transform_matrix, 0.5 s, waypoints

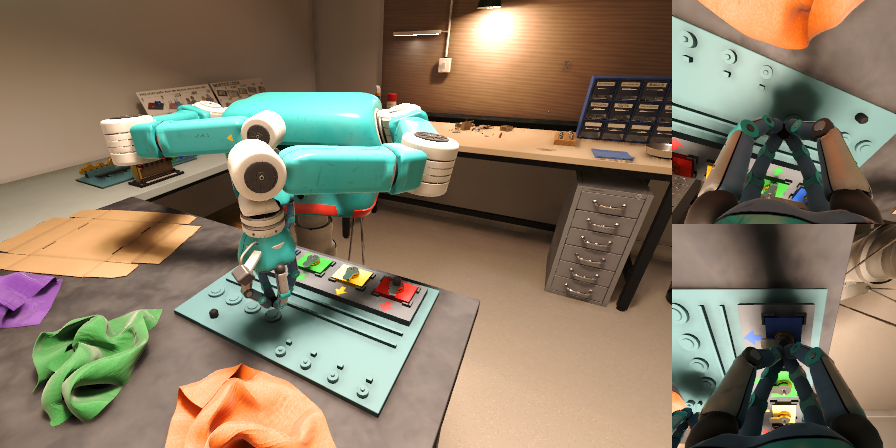R 369 40 875, 0 0 -100, -47 88 0, 0, tips 0 -7 123, 8 0 124, 0 7 124, -8 0 123. L 560 113 870, 0 0 -100, 77 -64 0, 10, tips 0 12 122, 12 0 123, 0 -12 122, -12 0 123. Base. Camera 955 319 1221, -86 -22 -46, -23 97 -3
right matrix: -0.884 -0.468 -0.002 0.369 -0.468 0.884 0.002 0.040 0.001 0.003 -1.000 0.875; gripper: 0.000; thumb: 0.000 -0.007 0.123; index: 0.008 0.000 0.124; middle: 0.000 0.007 0.124; ring: -0.008 0.000 0.123
left matrix: 0.640 0.768 -0.002 0.560 0.768 -0.640 0.000 0.113 -0.001 -0.002 -1.000 0.870; gripper: 0.010; thumb: 0.000 0.012 0.122; index: 0.012 0.000 0.123; middle: 0.000 -0.012 0.122; ring: -0.012 0.000 0.123
base: 0.000 0.000 0.000

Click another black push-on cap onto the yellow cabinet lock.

right matrix: -0.884 -0.468 -0.002 0.369 -0.468 0.884 0.002 0.040 0.001 0.002 -1.000 0.875; thumb: 0.000 -0.003 0.121; index: 0.002 0.000 0.121; middle: 0.000 0.000 0.120; ring: -0.002 0.000 0.121
left matrix: 0.819 0.574 -0.003 0.467 0.574 -0.819 0.008 0.184 0.002 -0.008 -1.000 0.875; gripper: 0.000; thumb: 0.000 0.003 0.118; index: -0.001 0.000 0.116; middle: 0.000 0.000 0.117; ring: 0.001 0.000 0.116
